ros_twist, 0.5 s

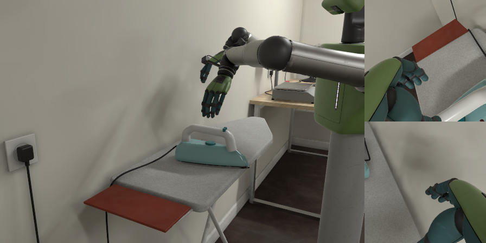R 450 -357 1163, 0 0 -100, 100 2 0, 96, tips 15 -12 123, 21 106 124, 4 106 125, -13 107 122, -28 104 102. L 525 -56 1090, 10 -6 -99, -55 -83 -1, 64, tips 15 -7 124, 21 -86 126, 4 -87 125, -12 -87 122, -28 -89 109. Camera 720 1071 1356, -8 -96 -26, -100 8 0

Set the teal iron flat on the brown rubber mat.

right_twist: {linear: {x: 0.000, y: 0.000, z: 0.000}, angular: {x: 0.00, y: 0.00, z: 0.00}}
right_gripper: {position: 0.096}
right_thumb: {thumb_x: 0.000, thumb_y: 0.000, thumb_z: 0.000}
right_index: {index_x: 0.000, index_y: 0.000, index_z: 0.000}
right_middle: {middle_x: 0.000, middle_y: 0.000, middle_z: 0.000}
right_ring: {ring_x: 0.000, ring_y: 0.000, ring_z: 0.000}
right_little: {little_x: 0.000, little_y: 0.000, little_z: 0.000}
left_twist: {linear: {x: -0.011, y: -0.048, z: -0.015}, angular: {x: -0.02, y: -0.01, z: 0.14}}
left_gripper: {position: 0.064}
left_thumb: {thumb_x: 0.000, thumb_y: 0.000, thumb_z: 0.000}
left_index: {index_x: 0.000, index_y: 0.000, index_z: 0.000}
left_middle: {middle_x: 0.000, middle_y: 0.000, middle_z: 0.000}
left_ring: {ring_x: 0.000, ring_y: 0.000, ring_z: 0.000}
left_little: {little_x: 0.000, little_y: 0.000, little_z: 0.000}
